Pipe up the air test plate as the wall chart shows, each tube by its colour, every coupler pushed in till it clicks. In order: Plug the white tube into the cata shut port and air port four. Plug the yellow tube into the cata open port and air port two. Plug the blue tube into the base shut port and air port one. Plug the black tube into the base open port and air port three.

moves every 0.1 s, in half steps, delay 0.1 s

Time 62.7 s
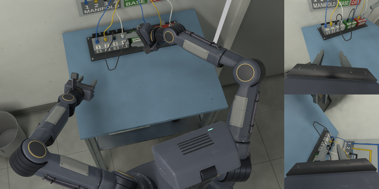C566 R490835459426562527451424542033e592784395 L446861426524560576596499471050e418779320

R553494487463536520500
R551500487459540524500
R551504487455542526500
R553504487455542526500e539490476
R553502487455542524500e537488474
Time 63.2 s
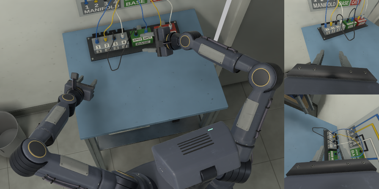C566 R504835455424557532488441580049e603778388 L446861426524560576596499471050e418779320

R553502485455544524500
R551504485457544524500
R553504487455542526500
R553504487455542526500
R553504487455542524500
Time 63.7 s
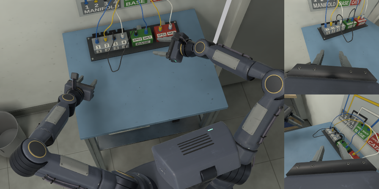C566 R518836452426554539534481592049e612774379 L446861426524560576596499471050e418779320

R551504487457542524500
R547504488461538522500
R541504490467532518500
R528502491477522513500
R514500495488512505500
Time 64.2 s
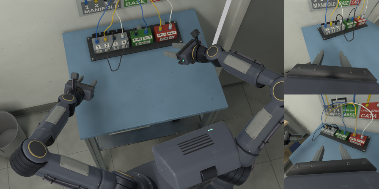C566 R530838449429555544564522574049e617769371 L446861426524560576596499471050e418779320

R506498496496504502500
hold
R500500498
hold
hold
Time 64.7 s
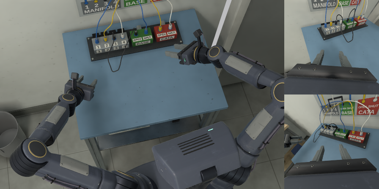C566 R531838449430555545565526571049e617768369 L446861426524560576596499471050e418779320

hold
hold
hold
hold
hold
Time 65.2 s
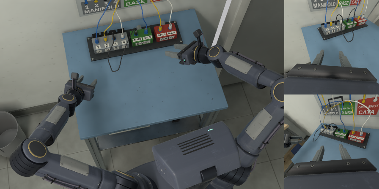C566 R531838449430555545565526571049e617768370 L446861426524560576596499471050e418779320

hold
hold
hold
hold
hold
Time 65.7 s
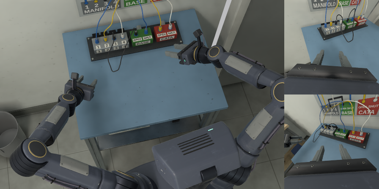C566 R531838449430555545565526571049e617768370 L446861426524560576596499471050e418779320

done
